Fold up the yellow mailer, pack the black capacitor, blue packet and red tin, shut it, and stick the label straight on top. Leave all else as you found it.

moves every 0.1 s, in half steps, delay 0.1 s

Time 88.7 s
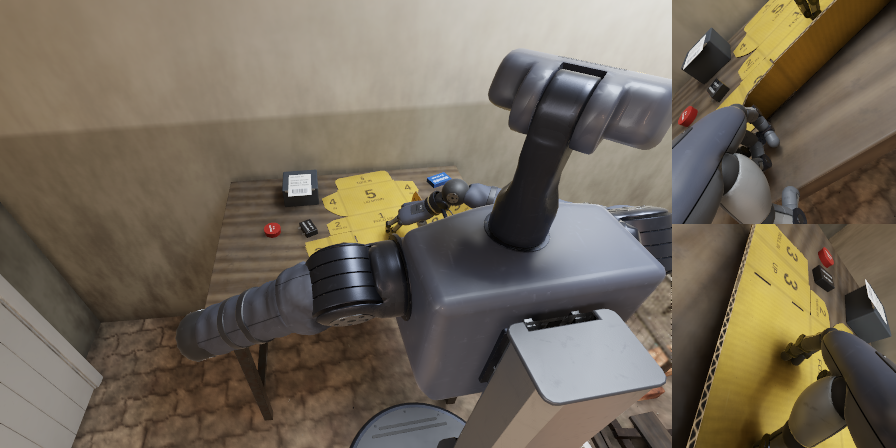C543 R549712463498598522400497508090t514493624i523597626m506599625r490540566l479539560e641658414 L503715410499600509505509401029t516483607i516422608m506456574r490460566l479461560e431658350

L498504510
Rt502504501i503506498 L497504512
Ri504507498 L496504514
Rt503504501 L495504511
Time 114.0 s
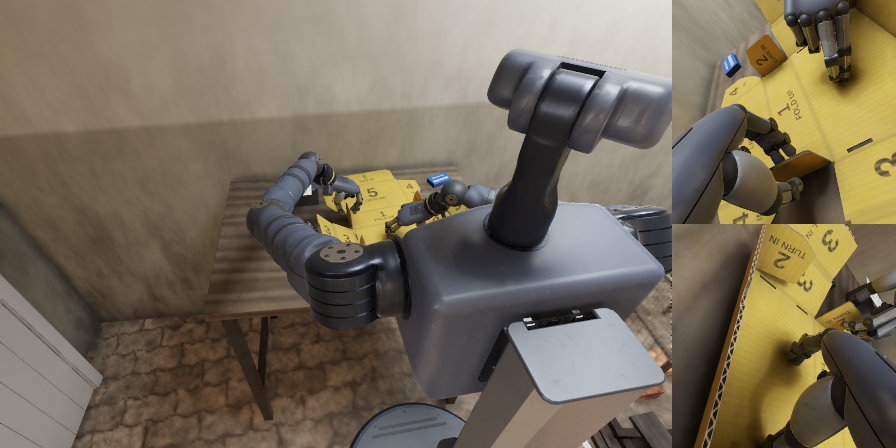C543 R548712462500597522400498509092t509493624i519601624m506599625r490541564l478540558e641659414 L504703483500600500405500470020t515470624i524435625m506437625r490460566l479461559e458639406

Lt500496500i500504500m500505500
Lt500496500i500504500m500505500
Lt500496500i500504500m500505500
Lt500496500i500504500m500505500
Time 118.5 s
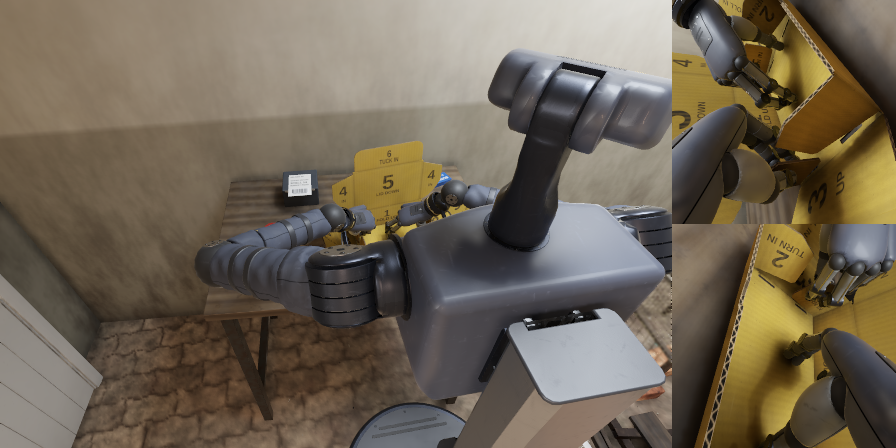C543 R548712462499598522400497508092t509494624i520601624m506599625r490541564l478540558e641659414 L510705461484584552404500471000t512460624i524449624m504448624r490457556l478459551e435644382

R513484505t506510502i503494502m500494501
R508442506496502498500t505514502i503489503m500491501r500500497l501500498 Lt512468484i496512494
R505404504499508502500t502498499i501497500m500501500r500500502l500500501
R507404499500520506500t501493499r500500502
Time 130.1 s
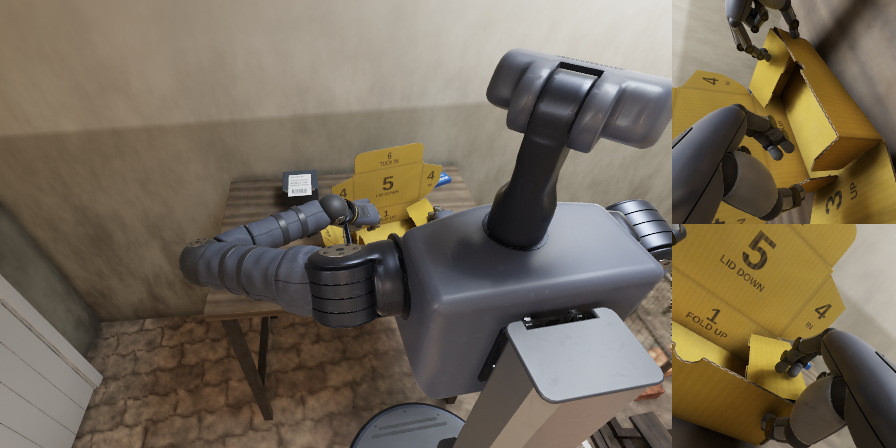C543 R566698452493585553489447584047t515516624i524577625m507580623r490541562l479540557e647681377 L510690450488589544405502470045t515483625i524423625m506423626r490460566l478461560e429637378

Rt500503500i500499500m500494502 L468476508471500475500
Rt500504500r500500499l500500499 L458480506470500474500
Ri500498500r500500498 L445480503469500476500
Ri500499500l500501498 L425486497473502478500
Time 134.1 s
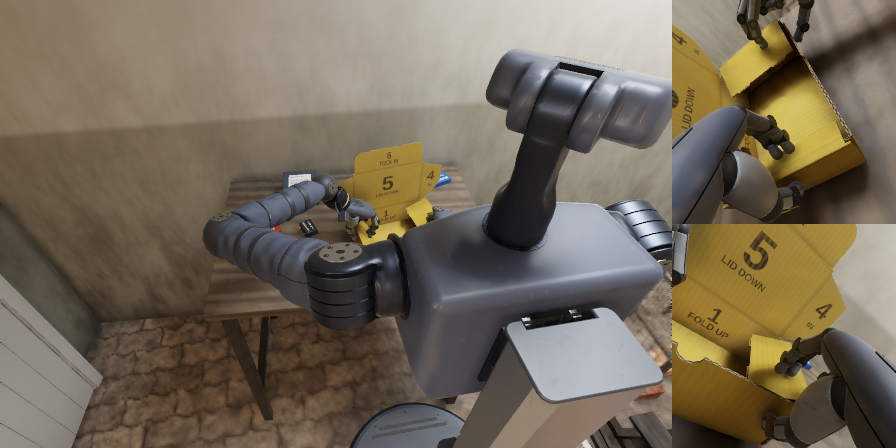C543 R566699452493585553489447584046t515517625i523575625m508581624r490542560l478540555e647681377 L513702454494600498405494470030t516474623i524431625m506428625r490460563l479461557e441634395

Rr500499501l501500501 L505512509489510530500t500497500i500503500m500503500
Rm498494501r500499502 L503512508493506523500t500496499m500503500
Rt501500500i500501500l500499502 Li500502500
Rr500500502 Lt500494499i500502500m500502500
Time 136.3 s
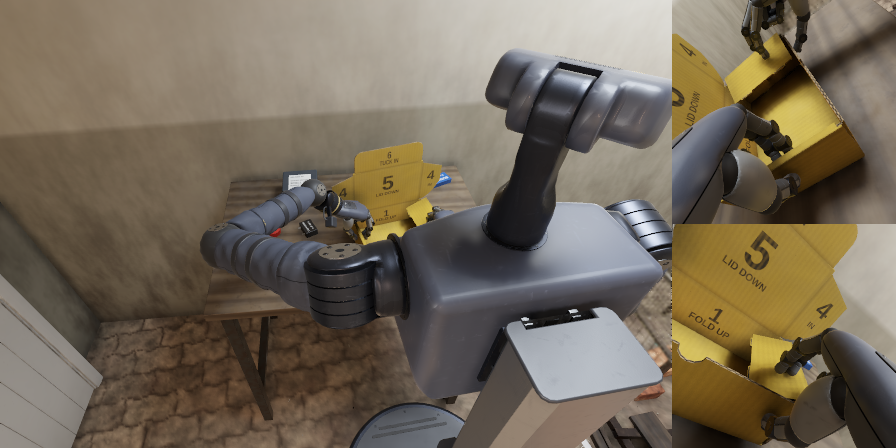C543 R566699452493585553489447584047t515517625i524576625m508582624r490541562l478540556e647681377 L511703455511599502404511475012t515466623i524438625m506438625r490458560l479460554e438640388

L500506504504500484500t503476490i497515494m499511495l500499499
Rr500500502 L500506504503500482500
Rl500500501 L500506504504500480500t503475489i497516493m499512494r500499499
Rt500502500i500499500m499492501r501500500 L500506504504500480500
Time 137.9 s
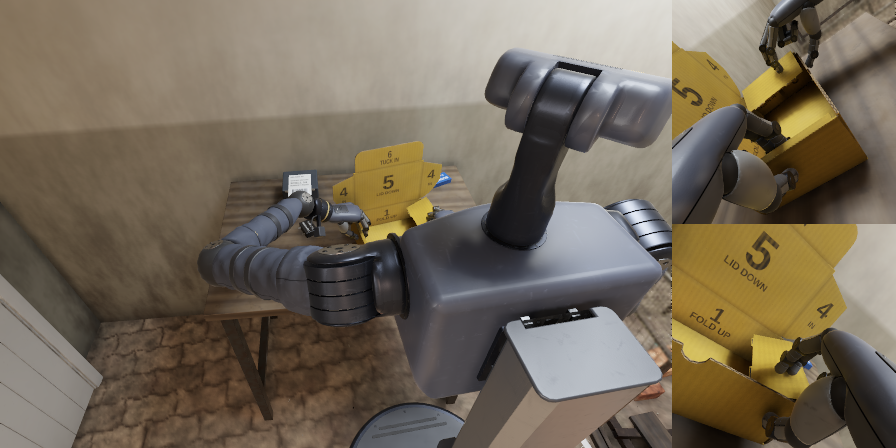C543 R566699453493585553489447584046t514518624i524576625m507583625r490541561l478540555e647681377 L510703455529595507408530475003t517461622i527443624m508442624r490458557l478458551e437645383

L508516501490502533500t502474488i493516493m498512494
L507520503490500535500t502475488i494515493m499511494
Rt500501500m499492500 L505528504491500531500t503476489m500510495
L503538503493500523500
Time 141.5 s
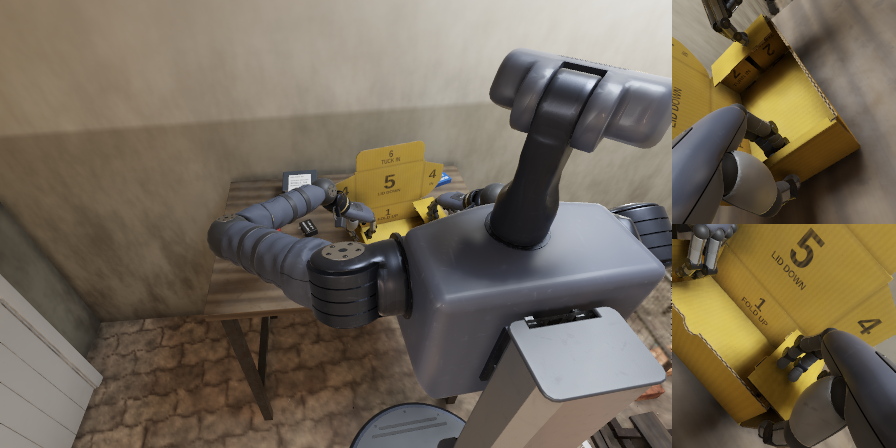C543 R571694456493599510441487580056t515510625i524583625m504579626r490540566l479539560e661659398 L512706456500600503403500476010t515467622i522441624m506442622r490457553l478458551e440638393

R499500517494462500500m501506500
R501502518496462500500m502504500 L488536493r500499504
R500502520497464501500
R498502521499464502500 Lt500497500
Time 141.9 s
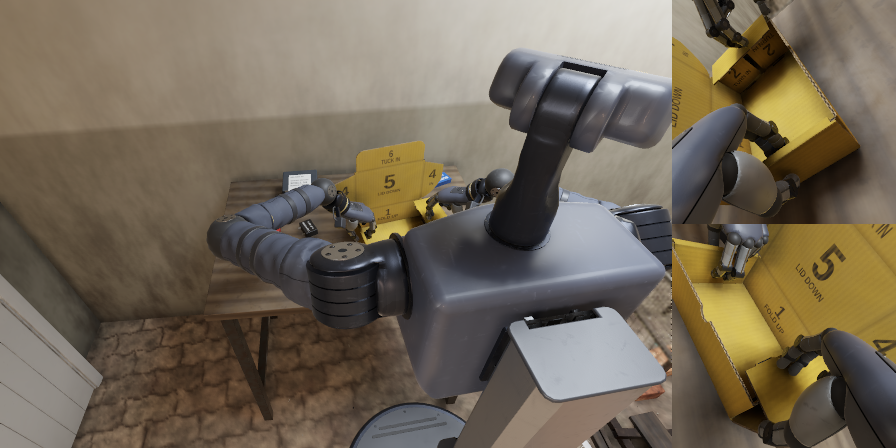C543 R572694458492600505423491564059t515510625i524583625m506585626r490540566l479539560e663654401 L512706456500600504403501475010t515467622i522441624m506442622r490457553l478458551e440638392

R498504521501462503500 Lr499499505
R499504523501462503500t499506500i500497500m500497500l500500499 Lt500497499
R499504523501462503500t499513499i500494500m499494499r500501498l501500498 Lt500497499
R497504523501462503500t499518498i500492499m499491498r500500497l501500497
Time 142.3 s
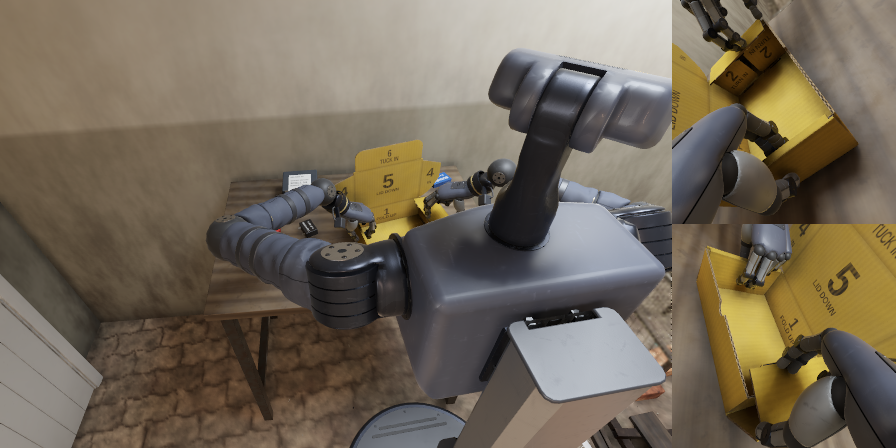C543 R572693461489599503409489541061t517508625i523583625m507586626r490540566l479539559e662650405 L512706456500600504403501475009t515465622i522441624m506442622r490457554l478458551e440638392

R498504521501462503500t499512499i500496500m500495499 L490536493t500497499r500499504
R498506521501462503500t499504500i500499500m500499500r500500498
R496508520499462508500t499498500i500502500m500502500 Lr500499504
R494510519499464513500t498496500m500501500r500500502l500500501
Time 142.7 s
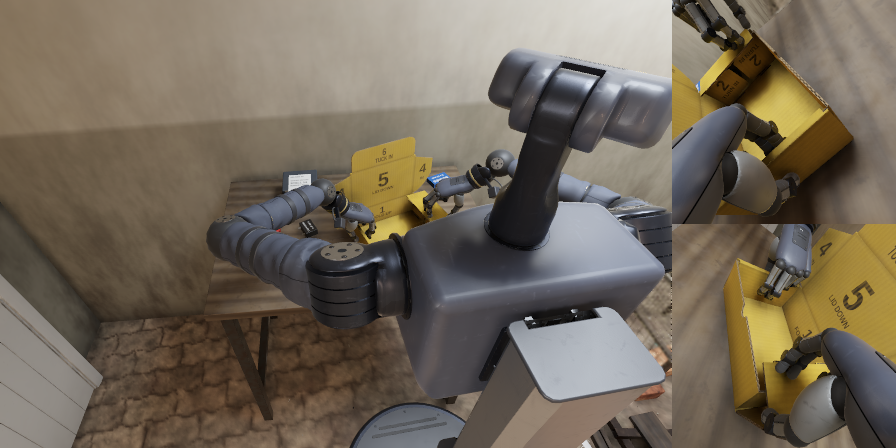C543 R572694465486599500402486511042t517520624i523577625m506579624r491540563l479539556e656651410 L512706456500600503403500475008t515465622i522441624m506442622r490456555l478458551e440638392

R490516518500472522500t498495500i500502500m500500501r499501503l500500503 Lt500497498i500501500
R485522515499476528500t497500500i500498500m500498501r499500503
R484526513498480532500t499507500i500497500m500498500 Lt500496498
R484524513498482530500t500517498i500492500m500494499r500500498l500501498 Lt500494498
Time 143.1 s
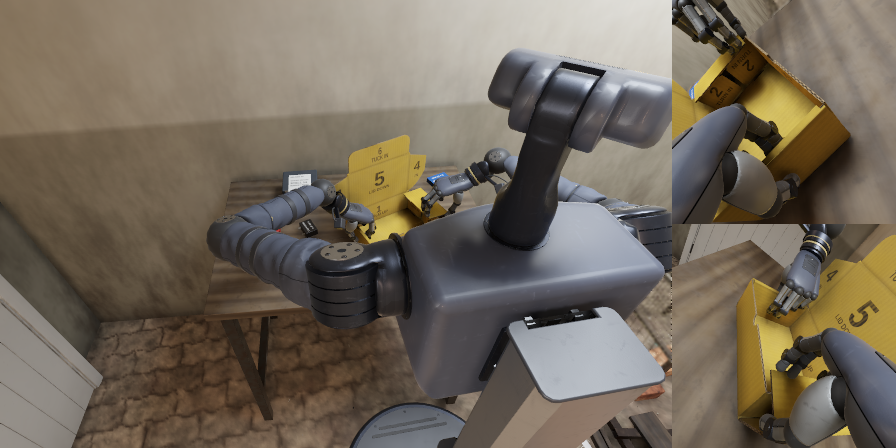C543 R570696468469595495405469492047t517515624i523578625m506577625r490540565l479539559e649656411 L512707455499600503403500475010t515467621i522442624m506442622r490456555l478458551e440638392

R482522507500488511500t500527494i499488498m500491498r500500497l501500497
R480518502501494487500m500491498l501500497e487490516 Lt500494499r500500503
R480516500503498473500t497513497i499493499m500492500r500500497l501500498
R480520500504498469500t497510498i500496500m500494501r500500497l500500498 Lt500493499
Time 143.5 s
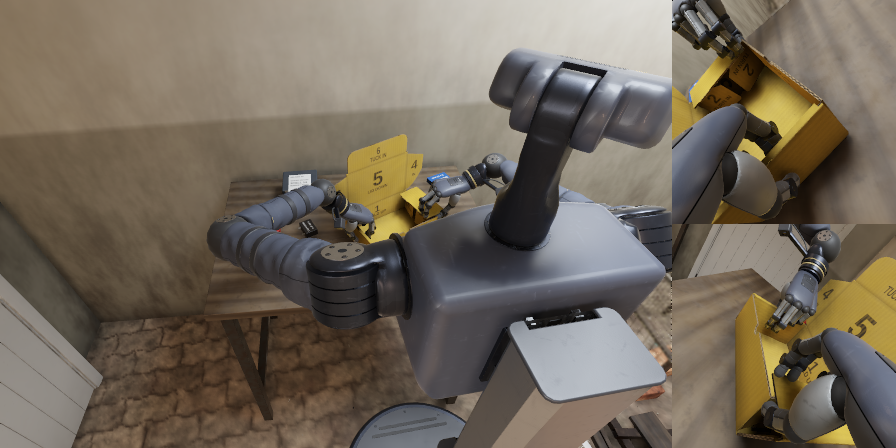C543 R567697469463593494408463486031t520527623i523570624m506574623r490540563l479539557e646657413 L512707455499600502403500475009t516466621i522442624m506442622r490456555l478458551e440638392

R482524501502498468500t496511498m501496502l500500498
R487530501502498468500t496515497i500497500m501496502r500501497l500500498 Lr500500502
R490536502501498468500t497521495i500496500m500495502l500501498 L493530495
R496542505501498466500t496516496i500499500m500498503 Lt499493497
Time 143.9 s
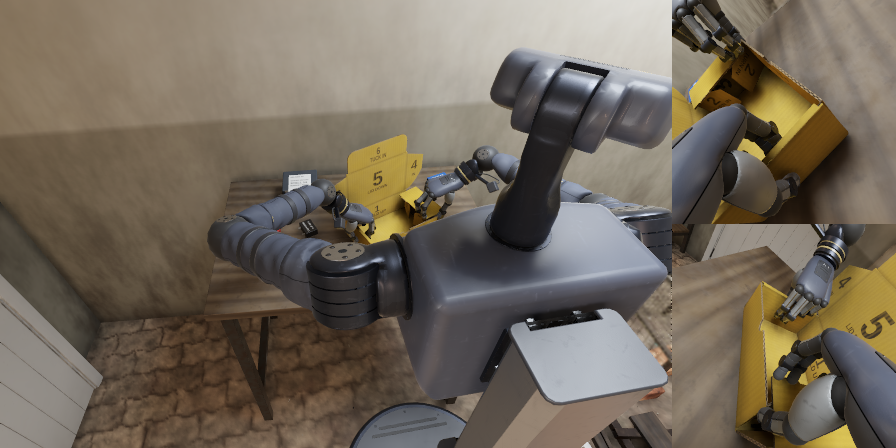C543 R565696468479598497404479484033t521521625i523567624m506570621r490540560l479539554e645653416 L512707455499600502403500475009t516466622i522441624m506442622r490456555l478458551e441638393

R500548504501500468500t495510498i500503501m500502505r500501500l500501500 Lt499492497i499501499
R504556506501500472500i500503501r500501502l500500502
R508556508500496470500t495512498r500500503
R508558508501494461500t495514497i500499500l501500502
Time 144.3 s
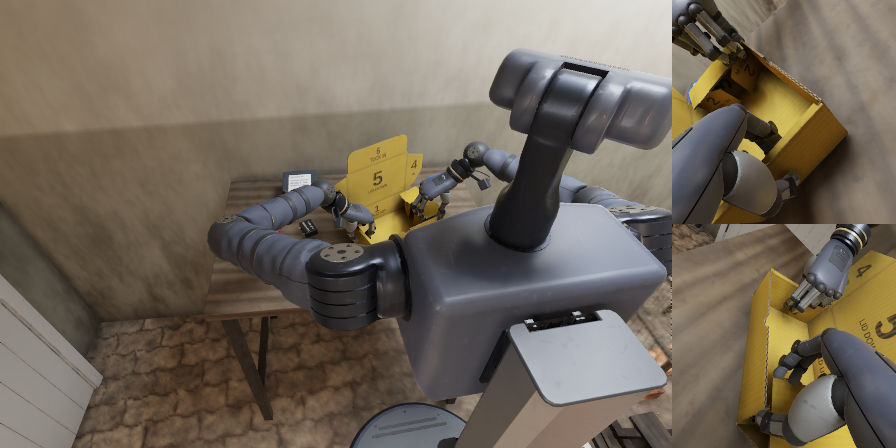C543 R564697468493600500402493483036t521518625i523569625m506568616r490541559l478540554e643650419 L512707455499600502403500475009t515465622i521441623m506442622r490456555l478458551e441638393

R508562508501492457500t495516497m501502509 Li500502500r500500501
R511566509501492457500 Lt500492498
R516566509500494465500t494520497i500498500
Rt493522496 Li501503499r500501501
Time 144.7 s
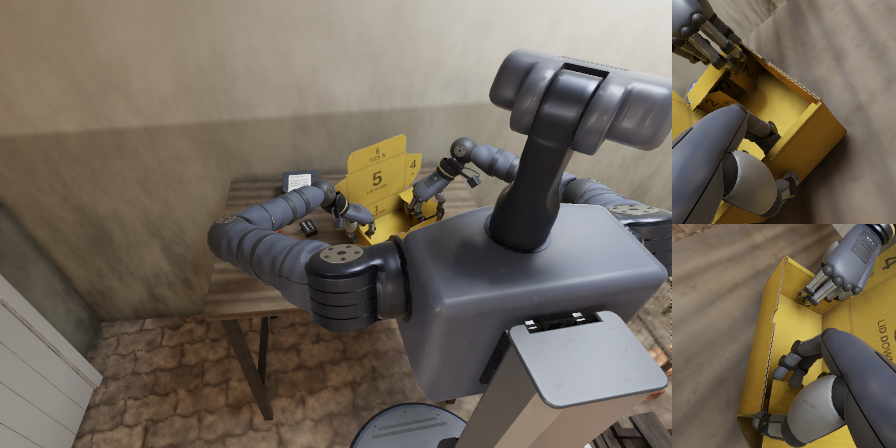C543 R563697469513599506404514477036t524514625i523568625m505563612r490541561l479540555e637646424 L511707455499600502403500475008t515465622i521441624m506442622r490456555l478458551e441638393

R523564507493502482500t493524496m501506512
Rt493525495i500498499 Lt499492497
Rt493526495m501505512r500500499 Lr500501501
Rt493527494i500498499
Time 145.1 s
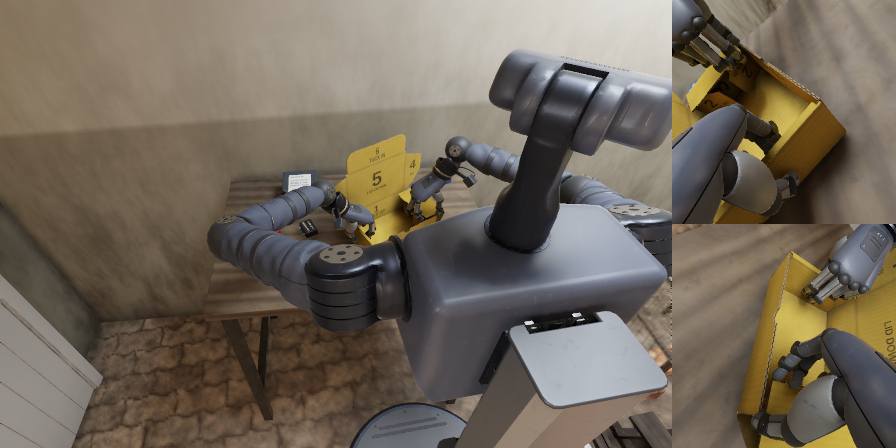C543 R563697469515599507404516477034t524514625i523565624m505563612r490541561l479540555e637646425 L512707455499600502403499475008t515465622i522441624m506442622r490456555l478458551e441638393

R529562508490502493500t494528494l500500499 Lr500501500
R536562508487502505500t494529493i499498499m501504511 Li499503499
R536562508486502513500t494530493m501502510
R530562506486502513500 Li499504499
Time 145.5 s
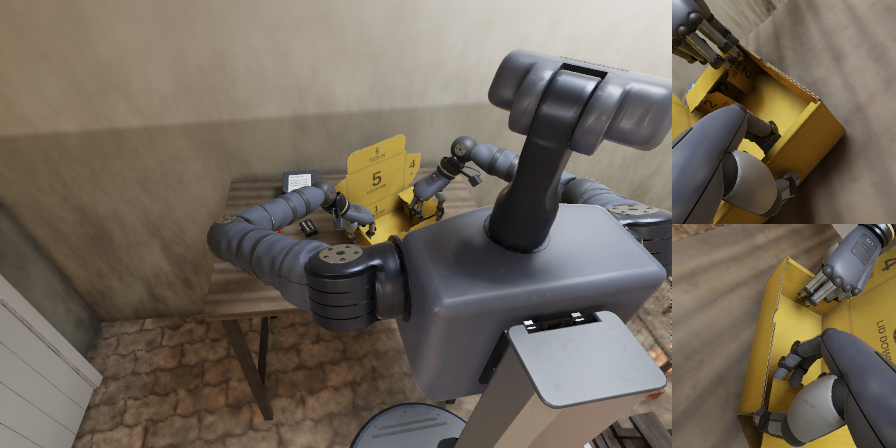C543 R564696469503600504403504476032t523520624i523567624m506567615r490541561l479540555e640648422 L512707454499600502403499475008t515465622i521441624m506442622r490456555l478458551e441638393

R526564506487502516500t495527493i500494499m500497508r500501499
R521562507486502518500t495526493i499491498m500497507l500500499 Lt499491497
R517562505490502509500e504520486 Li500503499
Rt496525492i499488497m500495505
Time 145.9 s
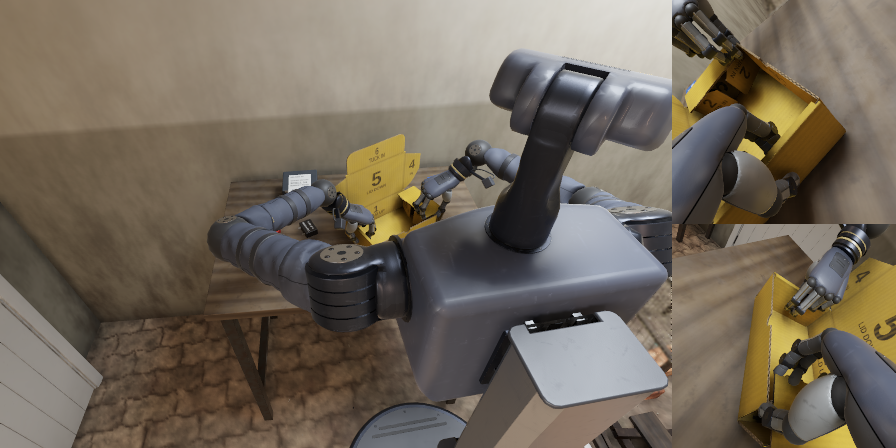C543 R566697469487599499404487477029t522526623i523571625m505568617r490542560l478540554e642651419 L512707454499600502403499475008t515465622i521442624m506442622r490457555l478458551e441638393

R509562504495500491500
Rt497526492i499486497m500493505r500500499
Rt497527491i498485496m500492504
Lt499490497i501503499r500500501
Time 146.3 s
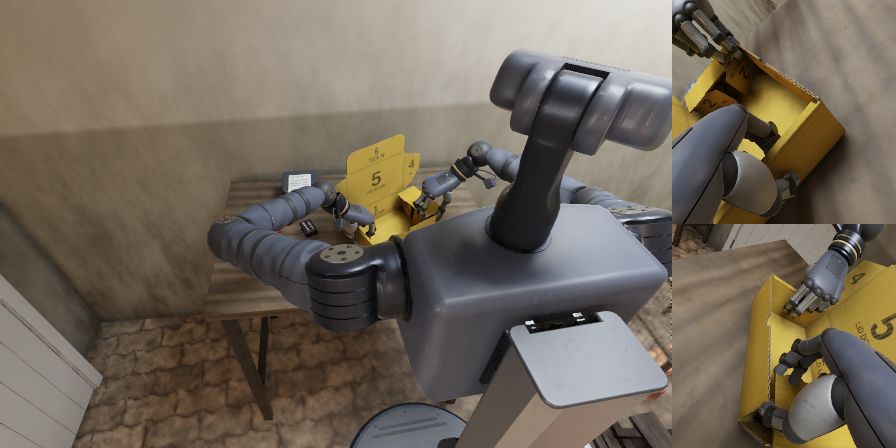C543 R566697470485599499404485477029t521526623i524572625m505569617r490542559l478540554e643650419 L512707454499600502403499475008t515465622i521442624m506442622r490457554l478458551e441638393

Rt497529490i498484496r500500499l500501499
Rt498530489m501491504
hold
Rt498532488i498483496m500490504r499501499
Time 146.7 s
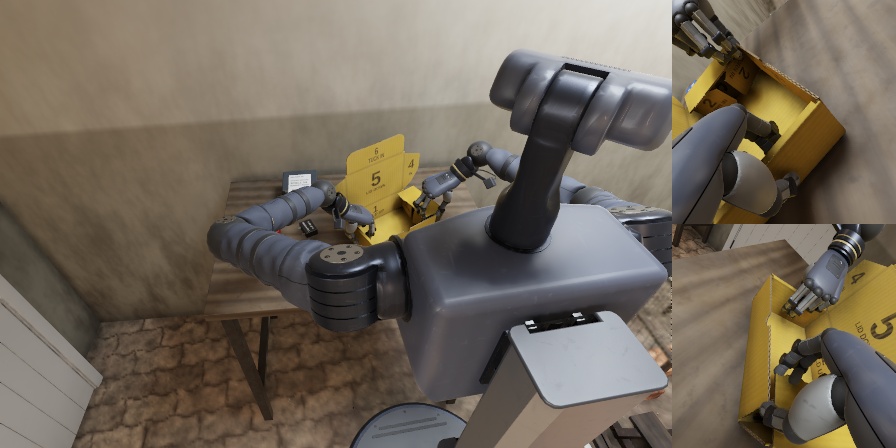C543 R566697470485599499404485477029t521527623i523572625m505569617r490542558l478541553e643650419 L512707454499600502403499475008t515465622i522442624m506442622r490456554l478458551e441638393

R511562500494500493500t498532487i498482495m500490503
R511562500492500499500t498533487m500489503l501500499 Lt498490497i499504498
R511562500490500504500t499534486i498481494r500500499
R510562502490500509500
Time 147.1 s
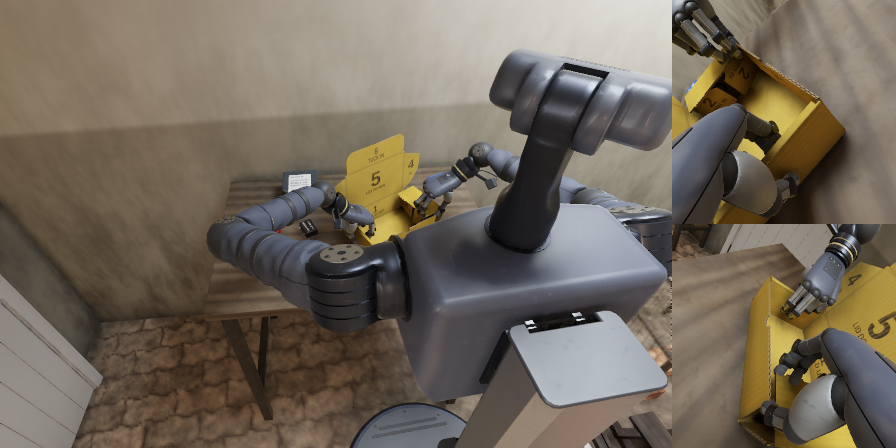C543 R566697470480598497405480477027t521528623i523572625m505569617r490542557l479541552e643652418 L511707454499600502403499475008t515465622i522442623m506442622r490456554l478458551e441638393

R510562502492500510500t499534485i498479494m501488502l500500499 Lt498489497r500500502
R509560499492500510500
R507560499491500507500t500535484i498477493m500486501r500501499 Li499503499
R504560500491500501500 Lt498489496
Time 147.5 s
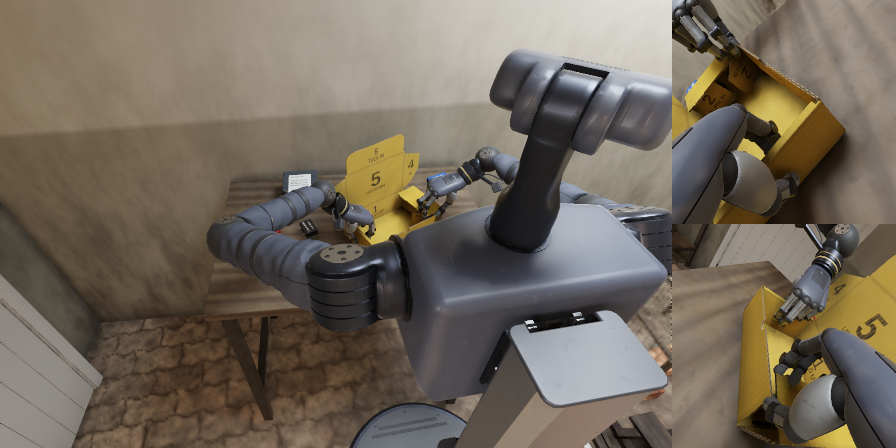C543 R567697470467594494408467478024t521532621i524573626m505569618r490542557l478541551e643655416 L511707454499600502403499475008t515465622i522442623m506442622r490456554l478458551e440638392

hold
R501558498495498491500
Lt498489496i500504500
hold
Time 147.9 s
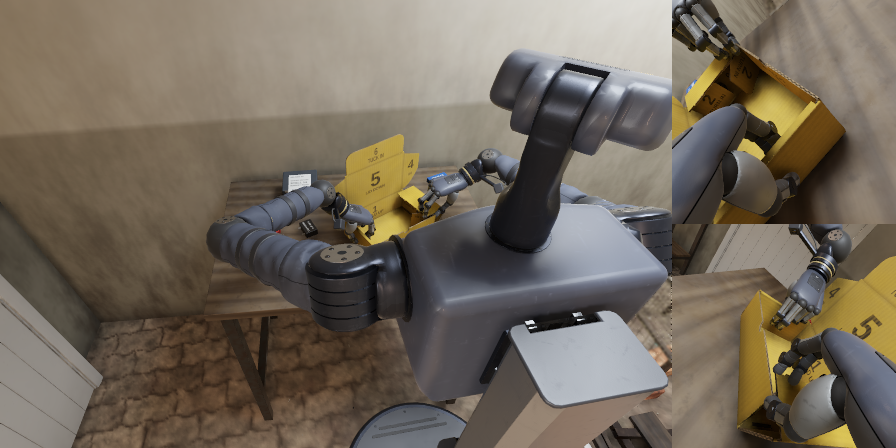C543 R567697470465594493409465478023t520533622i525573626m505569619r490543556l478541551e643655416 L511707454499600502403499475008t515465622i521442623m506442622r490456554l478458551e440638392

hold
R492558508500492478500t500524491i497482496m501489500
R483558519505486467500t500507498i499495499m500496500 Li501503499
R478558527508484464500t499499500i500501500m500501501 Lt498488496i501503498
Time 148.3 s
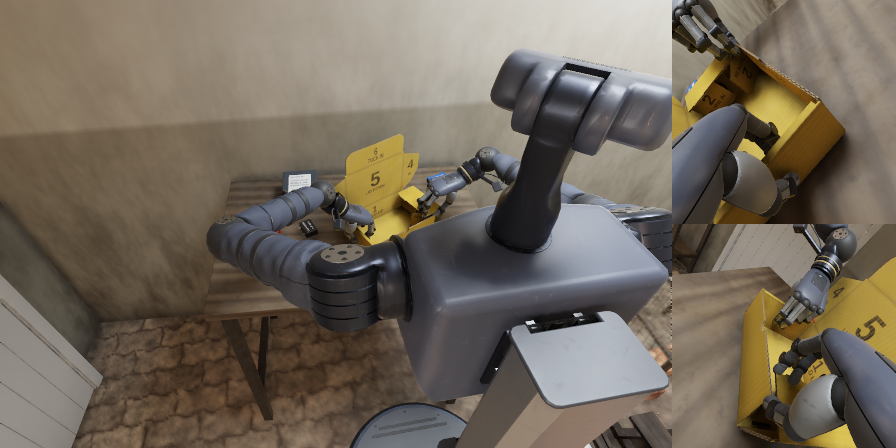C543 R567697471470595494408470474023t522533622i525573626m506568617r490543556l478541551e642654417 L511707454499600502403499475008t515465622i521442624m506442622r490456554l478458551e440638392

R477558534508484464500m499502503
R476554536508484464500
R478550536508484464500t491495502i499498500m501509515r500497510l501498509
R482550533508482464500 Li499504499
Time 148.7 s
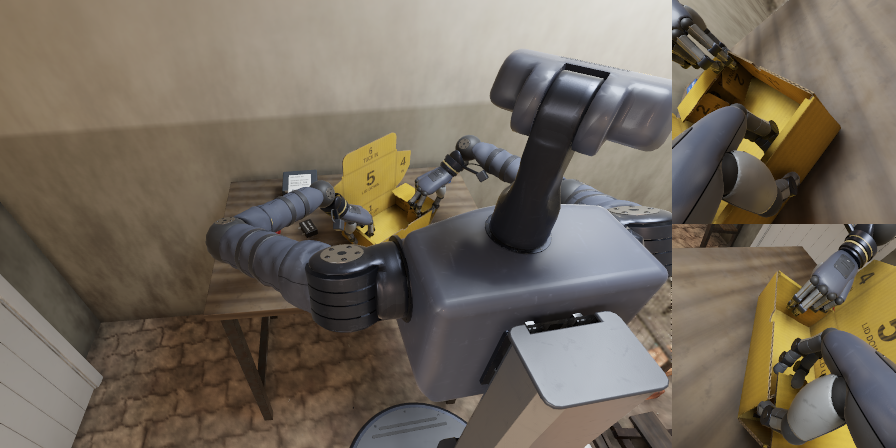C543 R562698476490599500408491461028t524525623i525574626m505562609r490543557l478541551e632649425 L511707454499600502403499474008t516465622i522441623m506442622r490456554l478458551e440638392

R483552534508484464500t491498501m501511516 Li499505499
R487554536509484463500t491506499i500498499m501517516r500500502l500500501 Lt497489496
R490554535508484464500t492514498i500496499m501518516r500500498l500500498
R496558524506490470500t493525495i499491498m501516516r500500497 Li500508497
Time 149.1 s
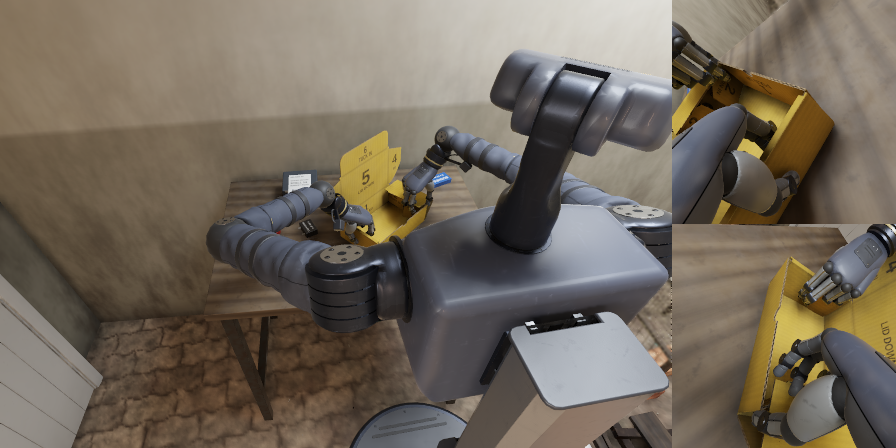C543 R558698481508599508414511451030t525517625i524571625m505554609r490540566l479539559e619642431 L511707454499600502403500474008t516464622i521439624m506442622r490456555l478458551e440638392

R500562515506496476500t494535490i498487497m501512514r500500497l501500497
R505562513t496547481i498483495m500507513r500500497 Lt496490496i500509497
R509560515497500488500t496549480m500508513r500500497l501501497 Li500510497
Rt496551478i499488495m500505512r500500497
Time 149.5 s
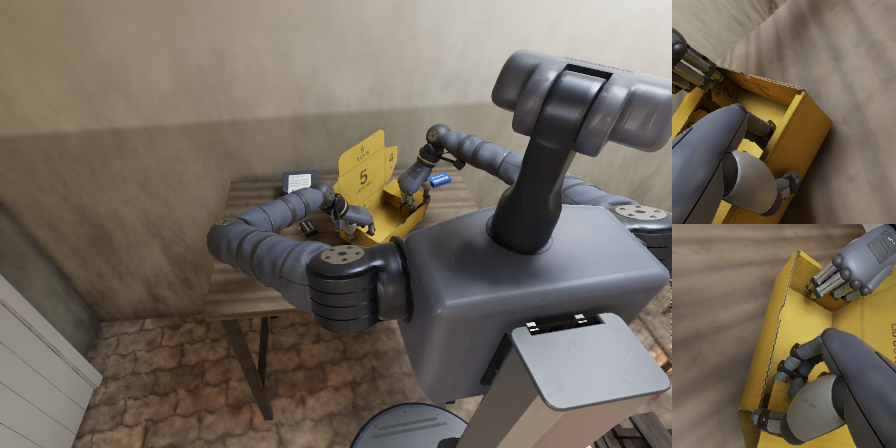C543 R557697482514598512416518448022t525518625i522559623m505552609r490540562l479539556e614640432 L511707454500600502403500474009t516464621i521439624m506442622r490456555l478458551e440638392

Rt496551478i499487495m500503512r500500497l500500498 Li500511496
Rt496552477i498486495m500502511r500501497l500500498 Lr500501501
Li500512496
Rt496553477i498486495m500502511r500501498l500501498 Lt495490497
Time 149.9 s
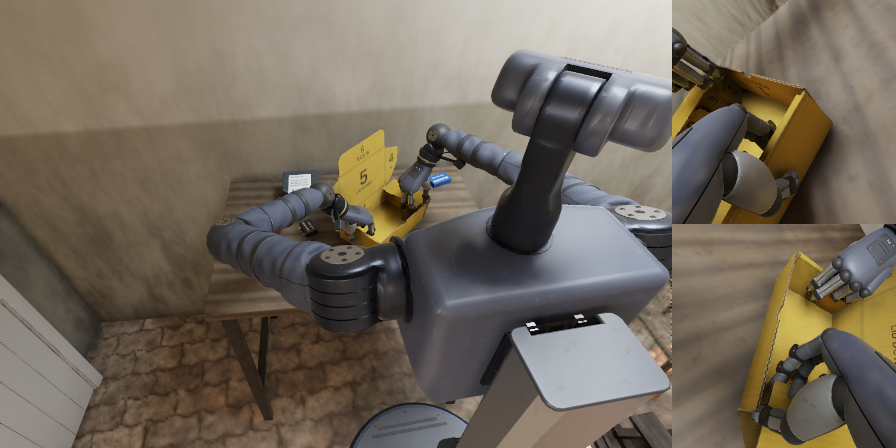C543 R557697482513598512417517447020t526520625i522558623m505551609r490540558l479540553e614640432 L511707454500600502403500474009t516464621i521439624m506442622r490456555l478458551e440638392

R509560515496504490500 Li500512496
R515558517492504499500t496554476i498485494m500501511r500501499 Li500513496
R517558520486504507500i498484493m500500509l500501499
R516558520482504512500 Lt495490496i500514495
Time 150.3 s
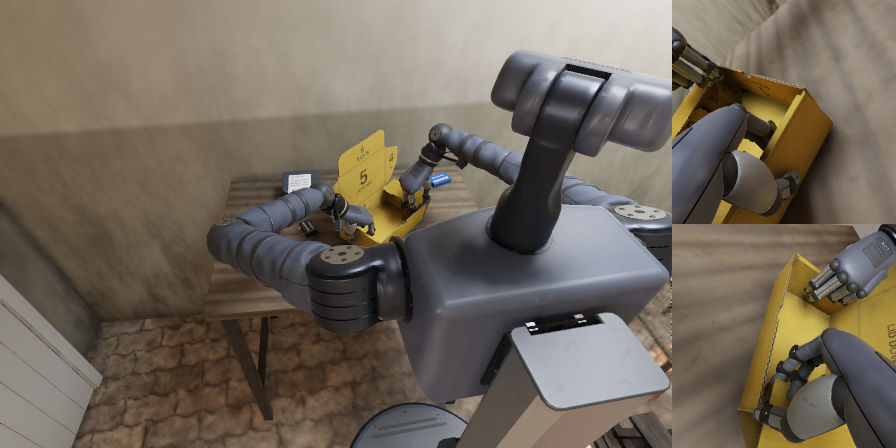C543 R558697483507599508416510447017t526523625i523560624m505550612r490541557l478541552e614640432 L511707454500600502403500474009t516465622i522440624m506442622r490457555l478458551e440638392

R515560517479504513500t496552475i497480491m500499507r499501499
R513560516479504515500 Lr499500500
R510560513480502517500 Li499515494
R503558508486502512500 Lt494489496
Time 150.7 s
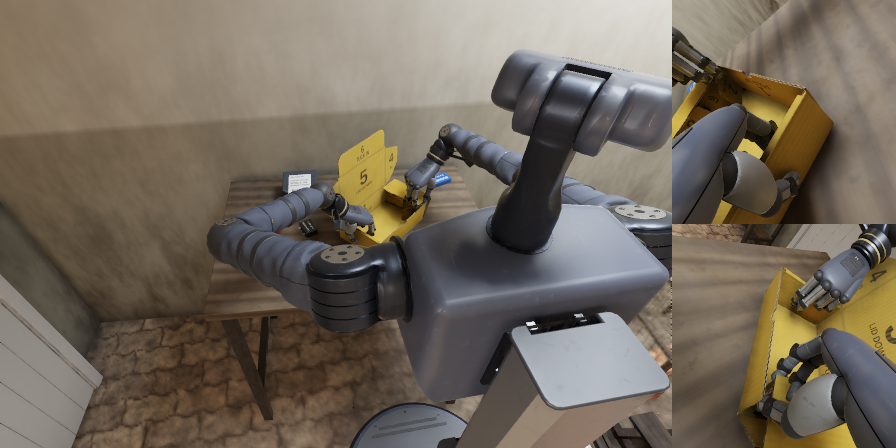C543 R560697484491600496416491447009t526532623i523565626m505547611r490542556l478541551e608639433 L511707454500600502404500474009t516466622i522440624m506442622r490457555l478458551e440638392

Rt496542478r500501500 Lr500499500
hold
Lt494488496i498515494
hold
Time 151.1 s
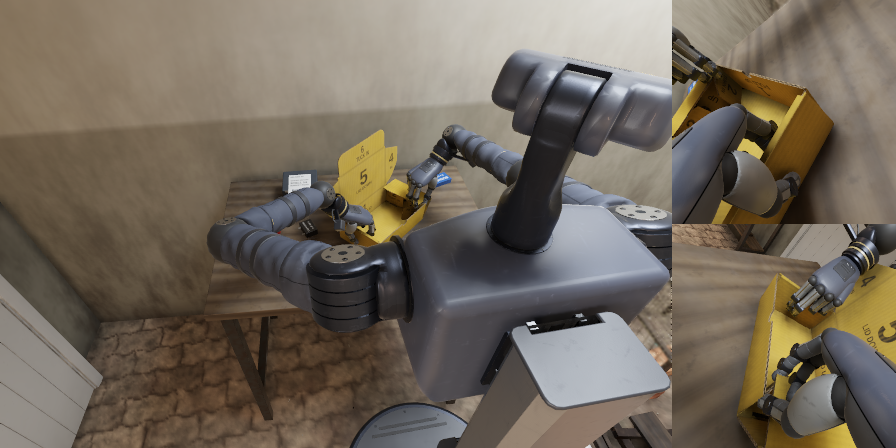C543 R560697484489599495416488447009t526532623i523565626m505547611r490543556l478542551e607638433 L511707454500600501404500474009t516466622i522441624m506442622r490456555l478458551e440638392

R497556503
Lt494488496i499516494
Lt494487496
hold
Re495520496 Le498510499
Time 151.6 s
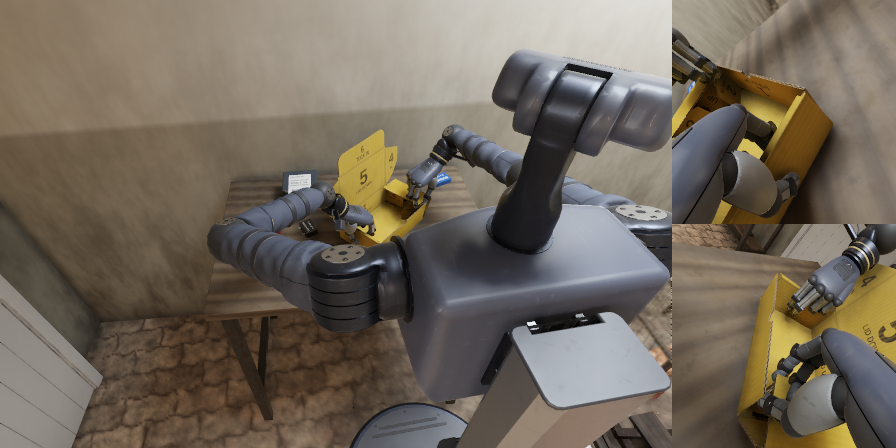C543 R560697484489599495416488447008t526533623i523565626m505547611r490543556l478542551e606638433 L512707454500600501404500474009t515466622i521441624m506442622r490456555l478458551e440639392

R497554503e503530497 L493522506t494487495e496516498
Re506538496 Li499516493e496520498
Re506540496 Lt494486495e494520498
R497554503e508542497 Le494522500
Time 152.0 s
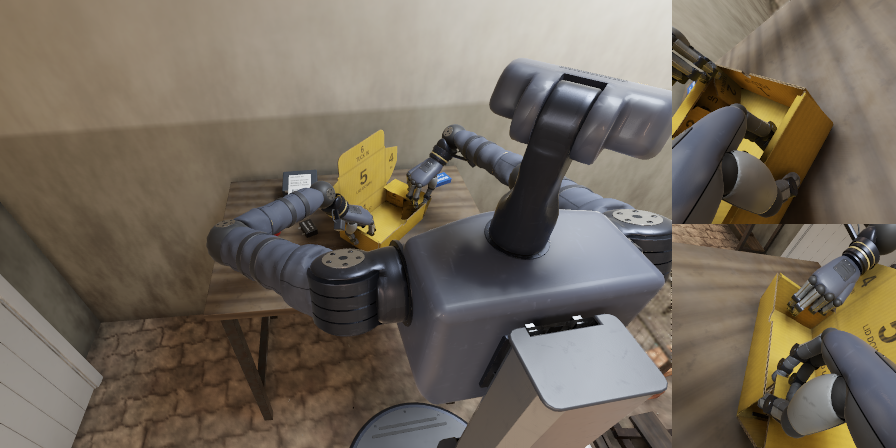C543 R560697484489599495416488447008t526533623i523564626m505546610r490543556l478542551e609641433 L512707454500600501404500474009t516466622i521441624m506442622r490456555l478458551e440640392

Re508546497 Le494524500
Re505548498 Li500517493e494526500
Re503546497 Le494528500
Re503544499 Lt493485494e494528500
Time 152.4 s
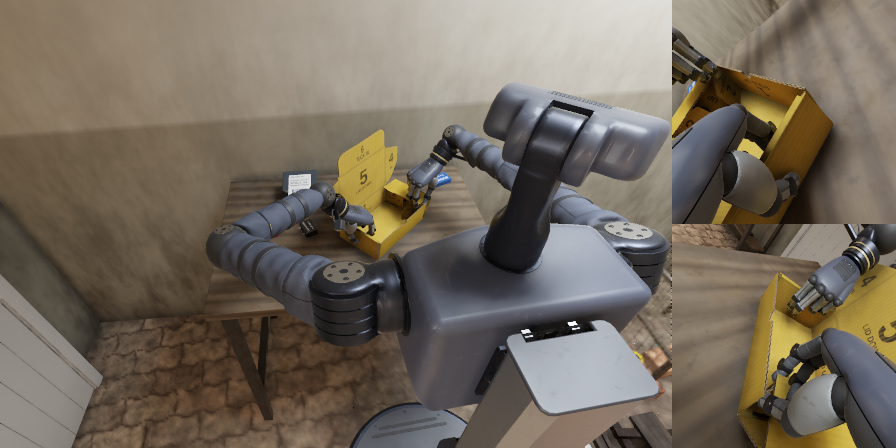C543 R560697484489599495416488447007t526533623i523564626m505546610r490543556l478542551e613647433 L512708454500600501404500474009t516466622i521441624m506442622r490456555l478458551e438644392

Re503544499 L494522504e494526500
Re503544499 Le496526500
Re501544498 Le496528500
Re501544498 Lt492484494e496528500
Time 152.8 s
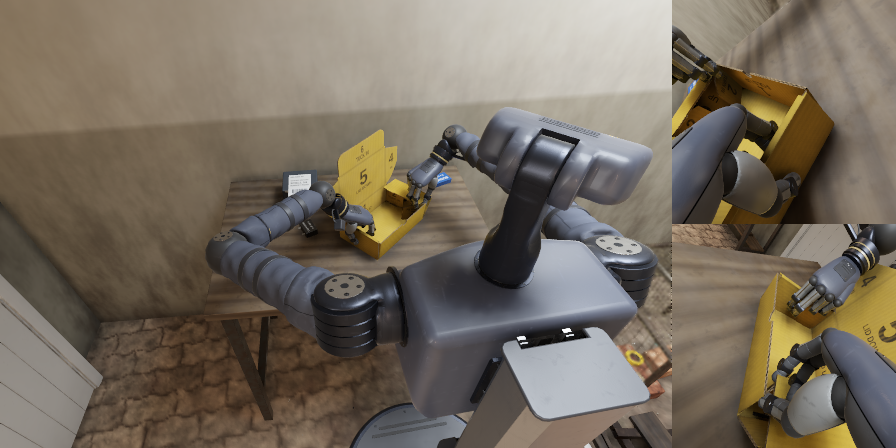C543 R560697484489599495416488447007t526533623i523564626m505545610r490543556l478542551e616653434 L512708454500600501404500473009t516466622i523441624m506442622r490456555l478458551e437649392

R494556504e498540499 L494524504i498517492e496524500
Re496536498 Le498520499
Lt492483493i497517492
Re495526496 Lt491483493e500512500
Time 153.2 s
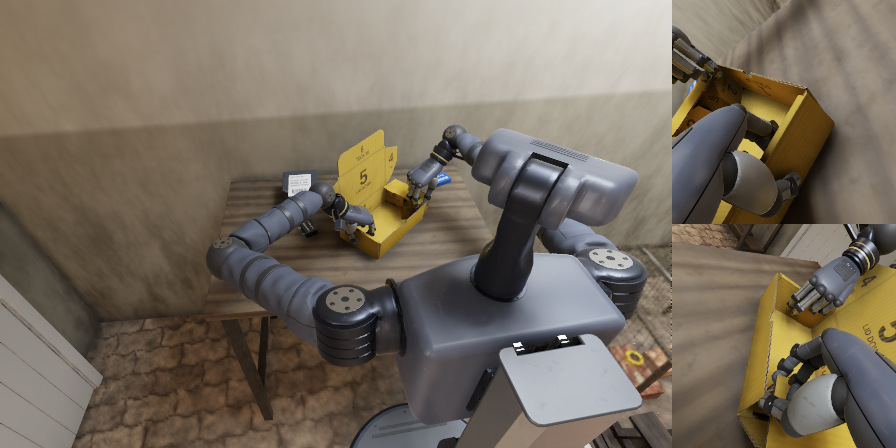C543 R560697484489599495416488447007t526533623i523564626m505545610r490543556l478542551e617657435 L512708454500600501404500473009t516466622i524441624m506442622r490456555l478458551e436653392

hold
Lt492483493i499518492
hold
Lt492482493
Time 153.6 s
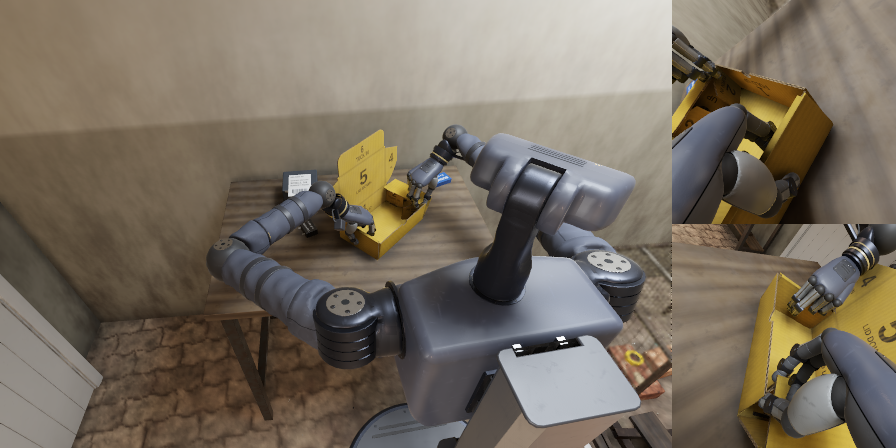C543 R560697484489599495416488447006t526533623i523564626m505545610r490543556l478542551e618658435 L512708454500600501404500474009t515466622i522441623m506442622r490456555l478458551e436654392

hold
R496556505492502499500
R496556505490502504500
R496556505487502510500
R496556505486502513500 L494524504t492481493
